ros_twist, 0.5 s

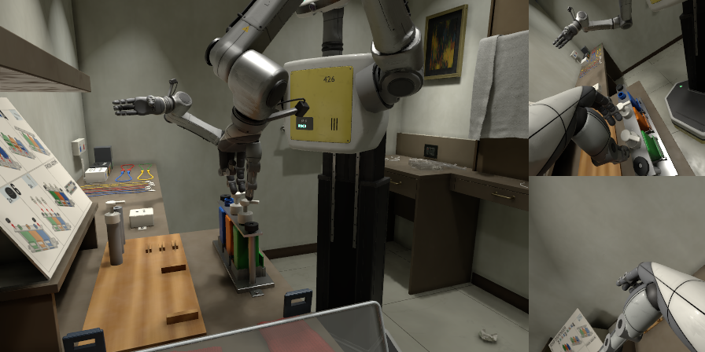R 411 -561 375, 76 65 -3, 65 -76 -9, 104, tips 9 -10 133, 25 112 135, 7 113 135, -11 113 131. L 542 87 195, 0 0 -100, 35 94 0, 45, tips 13 -20 134, 26 -81 135, 7 -81 135, -11 -44 71. Base. Camera 1033 572 361, -74 -65 -20, -66 75 -1

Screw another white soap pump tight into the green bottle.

right_twist: {linear: {x: 0.000, y: -0.001, z: 0.000}, angular: {x: 0.00, y: 0.00, z: 0.00}}
right_gripper: {position: 0.104}
right_thumb: {thumb_x: 0.000, thumb_y: 0.000, thumb_z: 0.000}
right_index: {index_x: 0.000, index_y: 0.000, index_z: 0.000}
right_middle: {middle_x: 0.000, middle_y: 0.000, middle_z: 0.000}
right_ring: {ring_x: 0.000, ring_y: 0.000, ring_z: 0.000}
left_twist: {linear: {x: 0.001, y: -0.004, z: 0.000}, angular: {x: -0.01, y: 0.00, z: 2.02}}
left_gripper: {position: 0.044}
left_thumb: {thumb_x: 0.000, thumb_y: 0.000, thumb_z: 0.000}
left_index: {index_x: 0.000, index_y: 0.000, index_z: 0.000}
left_middle: {middle_x: 0.000, middle_y: 0.000, middle_z: 0.000}
left_ring: {ring_x: 0.000, ring_y: 0.000, ring_z: 0.000}
cmd_vel: {linear: {x: 0.000, y: 0.000}, angular: {z: 0.000}}
